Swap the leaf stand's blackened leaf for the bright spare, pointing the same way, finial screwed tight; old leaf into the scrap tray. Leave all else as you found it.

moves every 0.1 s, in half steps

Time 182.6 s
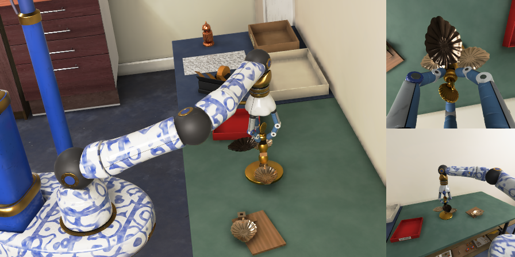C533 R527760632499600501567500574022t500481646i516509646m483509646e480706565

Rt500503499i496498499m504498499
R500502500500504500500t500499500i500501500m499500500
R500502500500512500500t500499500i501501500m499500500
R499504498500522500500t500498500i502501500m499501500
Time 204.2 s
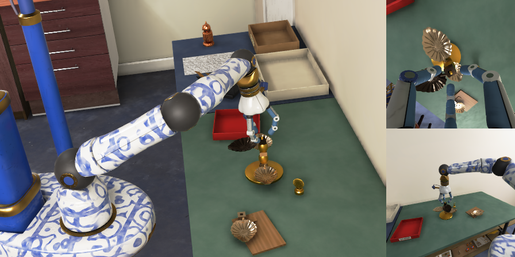C533 R526759632516599501552492415042t500471646i525515646m475514646e474693562

R497534499t500507498i491494497m510494497
R497524499t500501500i498499500m502499500e506512495
R500514500t500507498i490495497m509495497
Rt500497502i503502502m495502502
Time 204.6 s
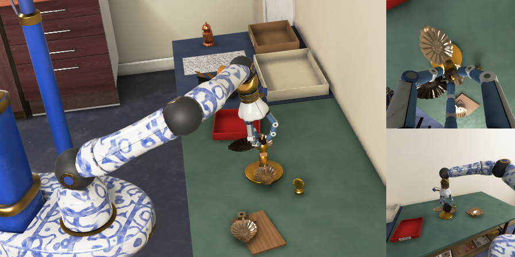C533 R526763632517599501552492415031t500475645i520512645m481512645e475695561

Rm494502502
Rt500495502m491503503
Rt500496502m493502502
Rt500503501i497498500m502498501
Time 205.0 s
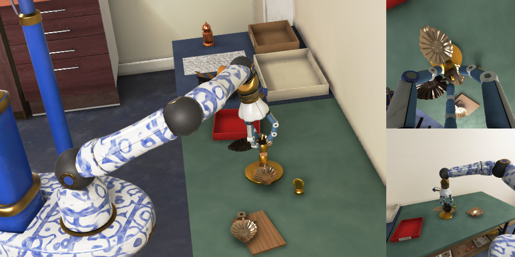C533 R526763632516599501552492415040t500472647i523514647m474515647e476695561

Rt500510500i491495500m510494500
R500500500500502500500t500514499i490494500m512493499
Rt500508497i494497497m508495496
Rt500512494i486492492m514491491
